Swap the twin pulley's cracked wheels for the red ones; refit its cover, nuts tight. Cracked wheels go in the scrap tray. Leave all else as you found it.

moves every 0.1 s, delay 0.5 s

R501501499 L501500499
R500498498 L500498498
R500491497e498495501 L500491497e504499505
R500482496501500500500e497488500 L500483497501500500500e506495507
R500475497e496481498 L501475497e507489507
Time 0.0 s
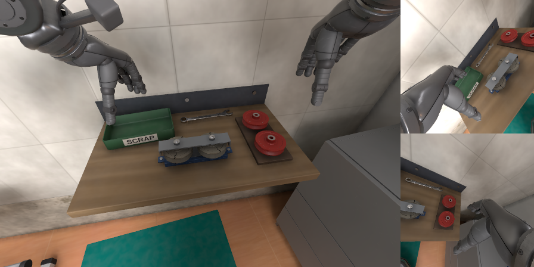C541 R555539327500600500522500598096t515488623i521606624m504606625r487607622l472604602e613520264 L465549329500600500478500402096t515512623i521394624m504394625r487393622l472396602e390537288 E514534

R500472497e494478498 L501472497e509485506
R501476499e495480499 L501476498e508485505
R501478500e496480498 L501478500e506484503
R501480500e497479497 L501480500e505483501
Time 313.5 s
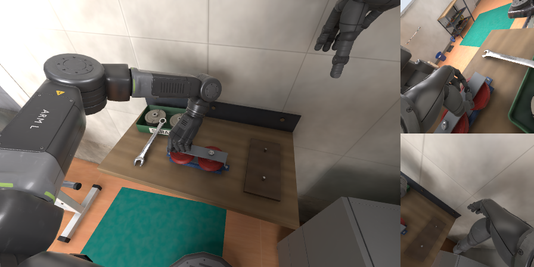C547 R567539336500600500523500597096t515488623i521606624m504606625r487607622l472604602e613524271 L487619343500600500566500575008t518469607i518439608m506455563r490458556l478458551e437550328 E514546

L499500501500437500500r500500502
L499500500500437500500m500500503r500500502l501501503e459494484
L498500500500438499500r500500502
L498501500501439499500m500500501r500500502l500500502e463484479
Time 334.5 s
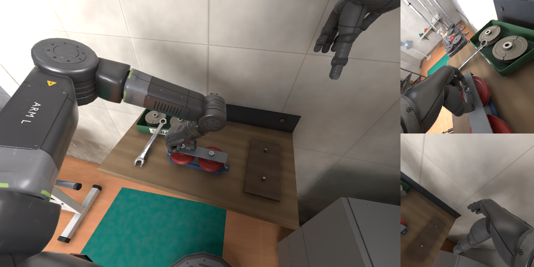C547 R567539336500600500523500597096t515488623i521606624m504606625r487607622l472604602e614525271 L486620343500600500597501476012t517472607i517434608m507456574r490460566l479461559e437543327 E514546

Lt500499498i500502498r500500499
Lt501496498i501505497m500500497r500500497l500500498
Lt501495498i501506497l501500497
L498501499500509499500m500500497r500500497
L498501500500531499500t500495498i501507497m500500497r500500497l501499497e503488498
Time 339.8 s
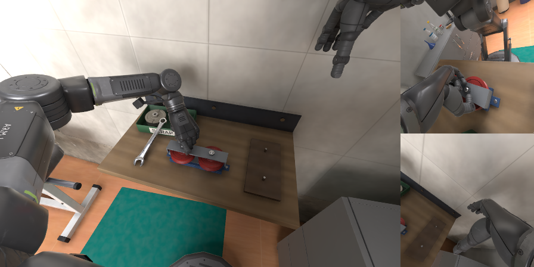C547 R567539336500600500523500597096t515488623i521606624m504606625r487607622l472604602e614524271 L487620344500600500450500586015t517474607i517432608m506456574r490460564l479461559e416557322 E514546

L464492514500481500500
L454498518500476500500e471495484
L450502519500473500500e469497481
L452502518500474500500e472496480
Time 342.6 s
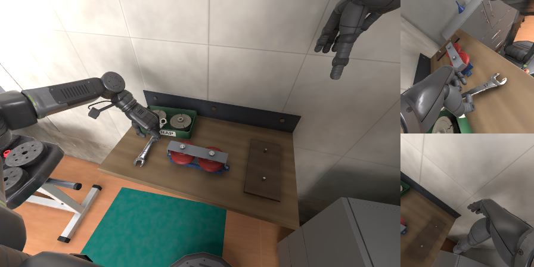C547 R567539336500600500523500597096t515488623i521606624m504606625r487607622l472604602e614525271 L455623357501600502408500539016t517474607i517432608m506456574r490460566l479461559e391558307 E514546

L498508498509500498500
L498509500506500498500
L499509501504500499500
L499511502
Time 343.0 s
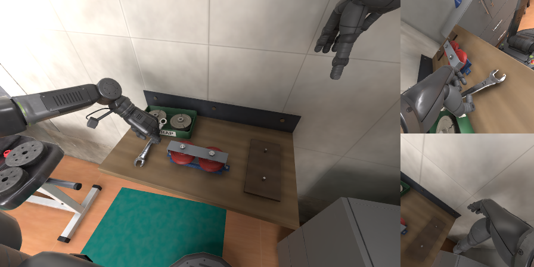C547 R567539336500600500523500597096t515488623i521606624m504606625r487607622l472604602e614525271 L455625356503599515408496539016t517474607i517432608m506456574r490460566l479461559e387558303 E514546

L499511502
L499509502
hold
hold
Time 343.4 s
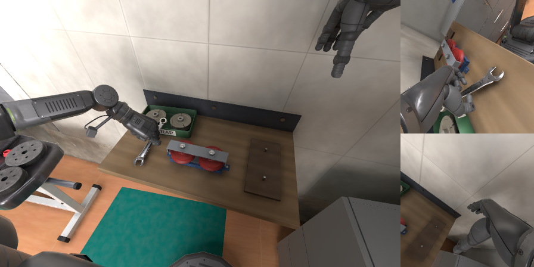C547 R567539336500600500523500597096t515488623i521606624m504606625r487607622l472604602e614524271 L455627356505597526408494538016t517474607i517432608m506456574r490460566l479461559e384558299 E514546

hold
L498501500t500495500i500505500
hold
Li501505500
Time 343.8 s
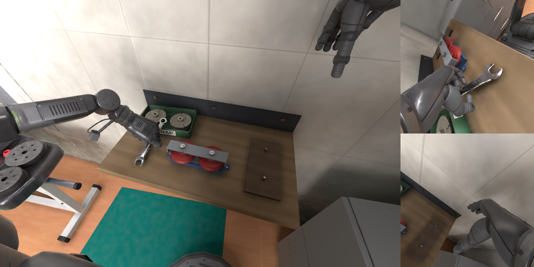C547 R567539336500600500523500597096t515488623i521606624m504606625r487607622l472604602e614524271 L455631357505596527408494538016t517474607i517432608m506456574r490460566l479461559e385559299 E514546

Li501505500
Li501505500
Lt500498500i500505500
Lt501501499i500501499
Lt500498498i500502498m500500499r500500499
Lt501496497i501504497m500500497r500500497l501500498
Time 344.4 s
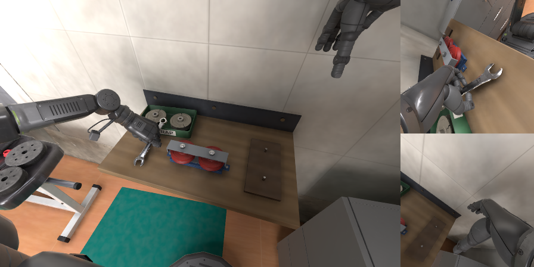C547 R567539336500600500523500597096t515488623i521606624m504606625r487607622l472604602e614524271 L455631357505596527408494538009t517470607i518436608m506456574r490460566l479461559e385559299 E514546

Lt501494497i501506497
Lm500500497r500500497l501499497
Lt500495498i501507497m500500497r500500497
Lt500496499i501505498m500500497r500500497l500500498
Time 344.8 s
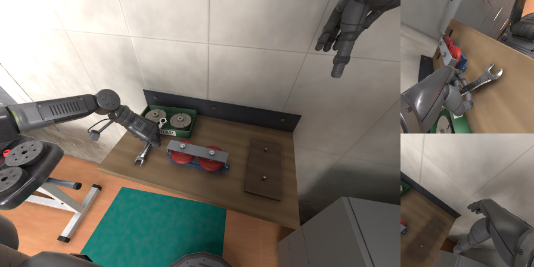C547 R567539336500600500523500597096t515488623i521606624m504606625r487607622l472604602e614524271 L455631357505596527408494538007t517470607i518440609m506456574r490460566l479461559e385559299 E514546

Lt500496499i501505499m500500497r500500497l500500498
Lt500496499m500500497r500500497l500500498
Li500503499
Lt500499500i500500499m500500501r500500501l500500501
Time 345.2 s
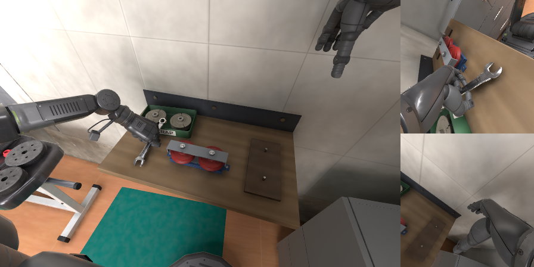C547 R567539336500600500523500597096t515488623i521606624m504606625r487607622l472604602e614524271 L455631357505596527408494538003t518467605i519442607m506456571r490460563l479461557e385559299 E514546

Lt500502500i500498499m500500502
Lt500503501i500498499
Lt500503500i500498499
Lt500503500i500498499
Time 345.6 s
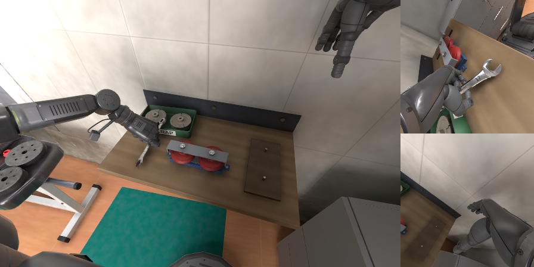C547 R567539336500600500523500597096t515488623i521606624m504606625r487607622l472604602e614524271 L455631357505596527408494538000t518465605i519445607m506456567r490460560l479460554e385559299 E514546

Lt500506501i499492500m500500501r500500501l500500501
Li498491501m500500502r500500502l500500502
Li498491501m500501505
Lt499501500i499495501r500500502l500500502
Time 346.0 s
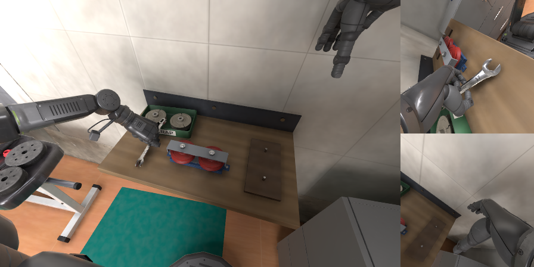C547 R567539336500600500523500597096t515488623i521606624m504606625r487607622l472604602e614524271 L455631357505596527408494538002t518466605i519443607m506456568r490460561l479460555e385559299 E514546

Li500499501m500500504r500500502l500500502
Li500502501r500500502
Li500502500r500500502
Ll501500501
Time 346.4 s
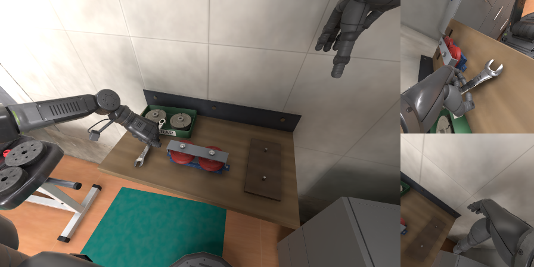C547 R567539336500600500523500597096t515488623i521606624m504606625r487607622l472604602e614524271 L455631357505596527408494538011t518472606i518436607m506456569r490460562l478460556e385559299 E514546

Lr500500501l501501501
hold
L499501499499500499500
L499501497499499498500
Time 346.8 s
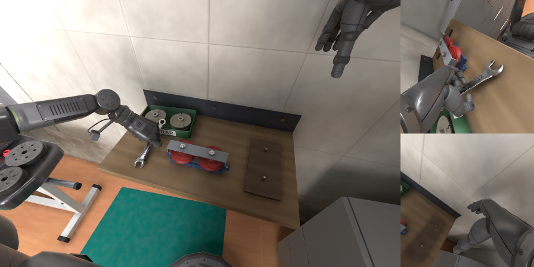C547 R567539336500600500523500597096t515488623i521606624m504606625r487607622l472604602e614524271 L455631357505596527408494538013t517473606i517433608m506456574r490460564l478460559e385559299 E514546

L499502496498499497500
L499502495498499497500
L499502496
L499502498499500499500
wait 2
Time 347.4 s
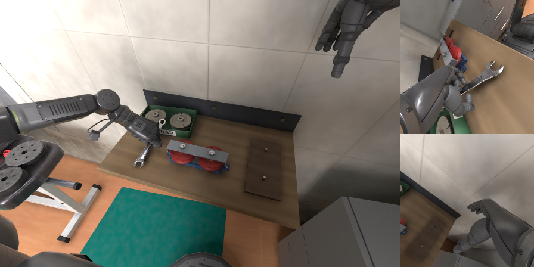C547 R567539336500600500523500597096t515488623i521606624m504606625r487607622l472604602e614524271 L455631357505596526408495538013t517473606i517433608m506456574r490460566l479461560e384559299 E514546

hold
L498501500t501495500i501505500
hold
Li500505500
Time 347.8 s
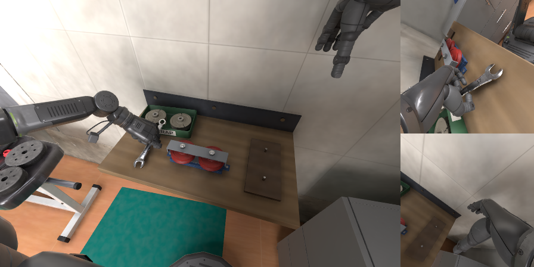C547 R567539336500600500523500597096t515488623i521606624m504606625r487607622l472604602e614524271 L455631355508597524407498537013t517473606i517433608m506456574r490460566l479461560e384560298 E514546

Lt500503500i501505500
Lt500503500i500501500
Lt500500499i501502499m500500499l500500499
Lt500495498i500503497m500500497r500500497l500500498
Lt500493498i501506497l501500497
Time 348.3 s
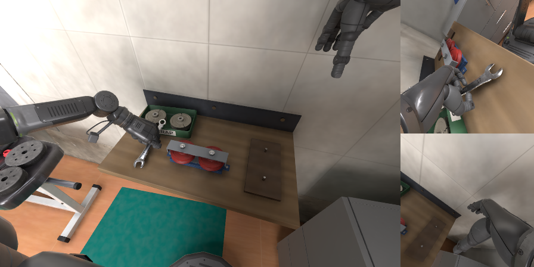C547 R567539336500600500523500597096t515488623i521606624m504606625r487607622l472604602e614524271 L455631355508597524407498537009t518470606i518436608m506456574r490460566l479461560e384560298 E514546

Lm500500497r500500497
Li501506498m500500497r500500497l501500497
Lt501494498m500500497r500500497
Lm500500497l500500498
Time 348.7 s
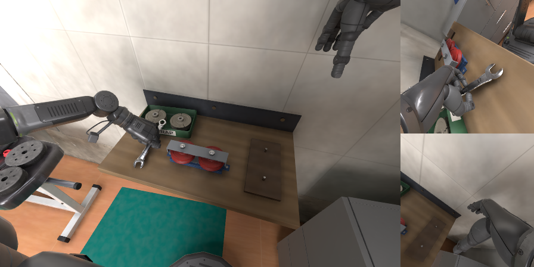C547 R567539336500600500523500597096t515488623i521606624m504606625r487607622l472604602e614524271 L455631355508597524407498537009t518471606i518439608m506456574r490460566l479461559e384560298 E514546

Lm500500497r500500497l500500498
L499500500
L499495500m500500497l500499498
L499489500498500500500i501507497m500500497r499499498
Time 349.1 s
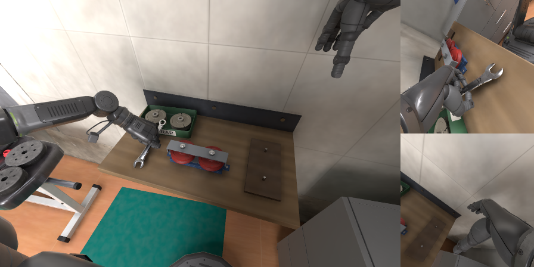C547 R567539336500600500523500597096t515488623i521606624m504606625r487607622l472604602e614524271 L455631355508597524407498537005t518468606i518440607m506456570r491460562l480461556e384560298 E514546

L499480501493500501500
L499473502488500503500
L502470505486499504500t499495497m500499499r500498499l500499499e519485522
L507472507486498505500
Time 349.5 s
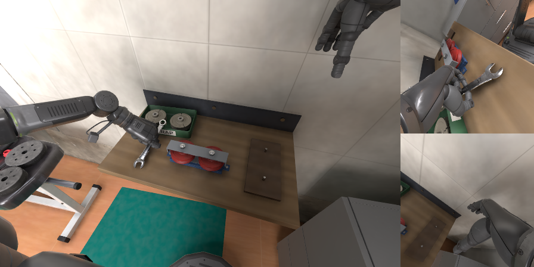C547 R567539336500600500523500597096t515488623i521606624m504606625r487607622l472604602e614524271 L455631355508597524407498537005t518468606i518440607m506456566r491461559l479461554e384560298 E514546

L517479511489494503500
L528486515492490502500
L538493520496487501500i501506497r499498499l500499499
L544497523499486500500
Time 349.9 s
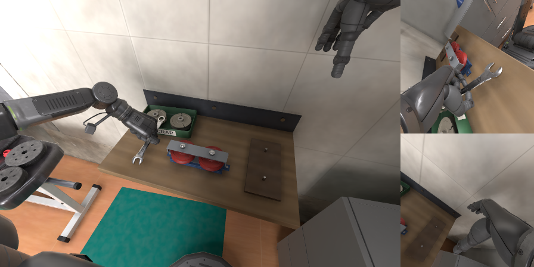C547 R567539336500600500523500597096t515488623i521606624m504606625r487607622l472604602e614524271 L455624355507598516407500537005t518468606i518440608m506456563r490460557l479460552e385558300 E514546

L546501523501485500500e534493524
L544502523501485500500e536492523
L535505518501488499500e531495519
L524508513500491499500
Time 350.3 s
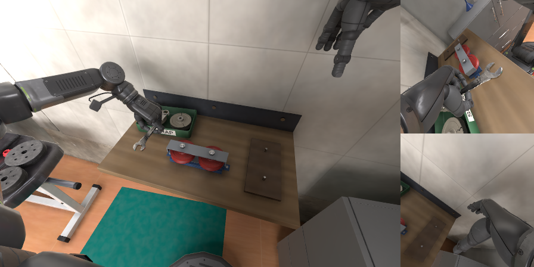C547 R567538336500600500523500597096t515488623i521606624m504606625r487607622l472604602e614524271 L462614358502600501405501530005t517468606i518440608m506455563r490458556l478459551e393554308 E514546

L511513506500495499500
L503513502
L498511500
hold
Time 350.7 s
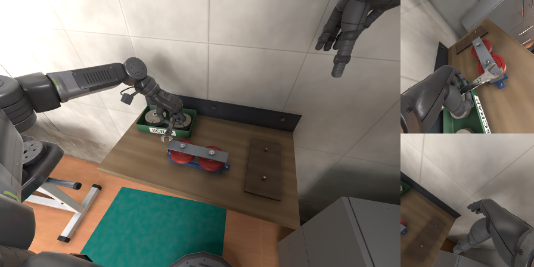C547 R567539336500600500523500597096t515488623i521606624m504606625r487607622l472604602e614524271 L479614368501600500401501511005t517468606i518440608m506455563r490457556l478458551e404553316 E514546

hold
hold
hold
hold
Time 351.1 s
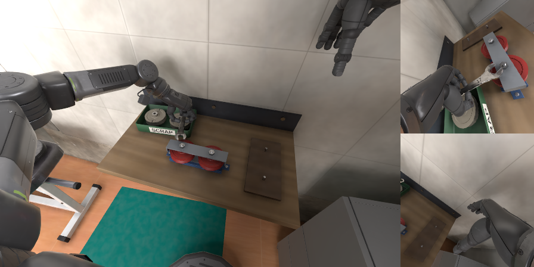C547 R567538335500600500523500597096t515488623i521606624m504606625r487607622l472604602e614524270 L486617371502600499400502503005t517468606i518440608m506455563r490457556l478458551e408554319 E514546

L500502499501501499500
L501502498501502498500
L502503497502503498500
L502503497502503498500
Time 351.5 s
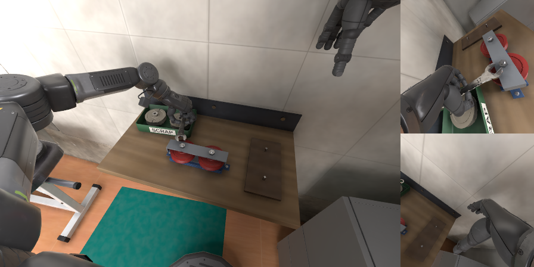C547 R567538335500600500523500597096t515488623i521606624m504606625r487607622l472604602e614524270 L486618371502600500400502503005t517468606i518440608m506455563r490457556l478458551e408555319 E514546

L501504496502502499500
L500504495502500499500
L500503493
L499502493501500500500
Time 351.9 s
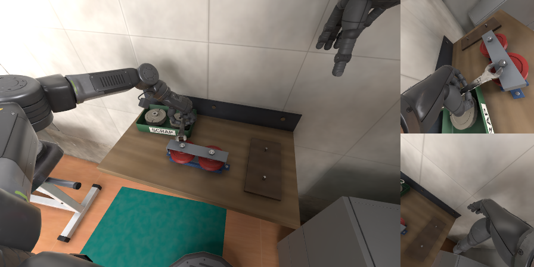C547 R567538335500600500523500597096t515488623i521606624m504606625r487607622l472604602e614524270 L486619371503600501400503504005t517468606i518440608m506455563r490457556l478458551e408555319 E514546

L499500495
hold
hold
L499501500
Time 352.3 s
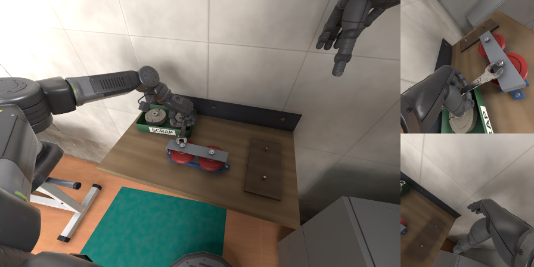C547 R567538335500600500523500597096t515488623i521606624m504606625r487607622l472604602e614524270 L487620370505600503400504507005t517468606i518440608m506455563r490457556l478458551e407556318 E514546

hold
hold
hold
L499500498
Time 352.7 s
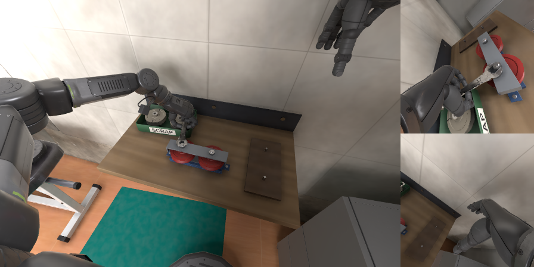C547 R567538335500600500523500597096t515488623i521606624m504606625r487607622l472604602e614524271 L488620368504600504400504507005t517468606i518440608m506455563r490457556l478458551e406556317 E514546

L500500496
L500500494
L500501494
L499501494
L499500496
L501500498500503500500
L503500499500506500500
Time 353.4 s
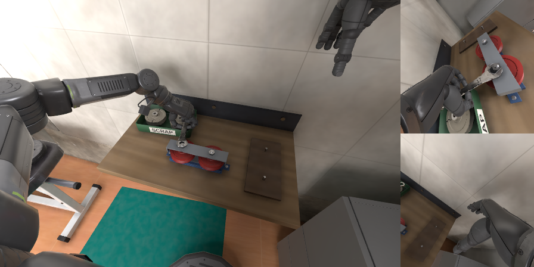C547 R567538335500600500523500597096t515488623i521606624m504606625r487607622l472604602e614524270 L488620367504600504400504507005t517468606i518440608m506455563r490457556l478458551e406556317 E514546

L505501499500509500500e519496510
L507501498500510500500
L509501497500512500500
L510501496500514501500
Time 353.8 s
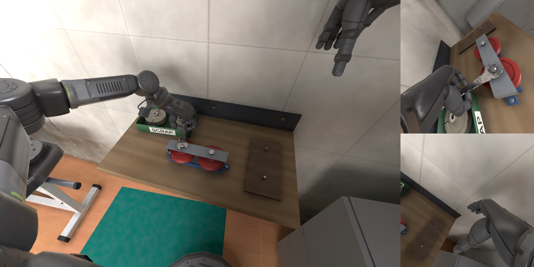C547 R567538335500600500523500597096t515488623i521606624m504606625r487607622l472604602e614524271 L488620365504600504400504507005t517468606i518440608m506455563r490457556l478458551e405556317 E514546

L512500495501517502500
L513500494501518503500
L514500493501518504500
L514500491502518504500
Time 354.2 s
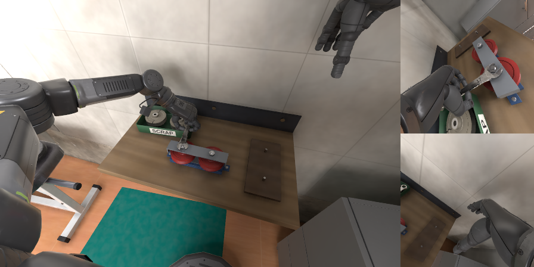C547 R567539336500600500523500597096t515488623i521606624m504606625r487607622l472604602e614524271 L491621365505600504402504519005t517468606i518440608m506455563r490457556l478458551e408557319 E514546

L514500490502518503500
L513500490502516503500e529494509
L512500490501514502500e529494509
L511500490500512501500
